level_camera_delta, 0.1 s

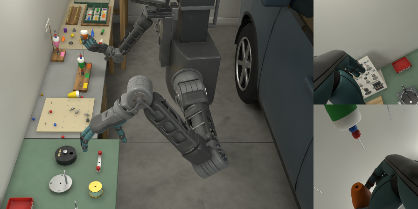R -377 1134 1913, -66 -56 49, -47 -20 -86, 22, tips 16 21 124, 15 71 126, 6 44 65, -10 42 57. L -129 837 799, 0 100 0, 99 0 15, 96, tips 15 12 123, 21 -106 124, 4 -106 125, -13 -107 122. Base. Camera 1389, 2 65 76, 100 -4 0

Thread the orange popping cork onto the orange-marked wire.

R501511517516500498485t501508499i501491498m500500500r500499501 L500500500 B500500500
